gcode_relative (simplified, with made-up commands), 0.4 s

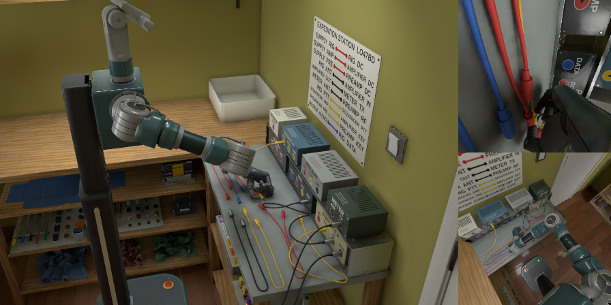R 511 -90 4, 6 -79 -61, 98 16 -10, 10, tips 18 29 107, 18 65 108, 6 44 74, -10 40 66, -22 39 59. Base. Camera 72 -1411 1031, 19 84 -51, 97 -23 -1

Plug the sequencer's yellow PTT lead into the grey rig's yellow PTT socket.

G91 G1 X-1.4 Y4.7 Z1.7 A0.0 B0.0 C0.2 S10.4
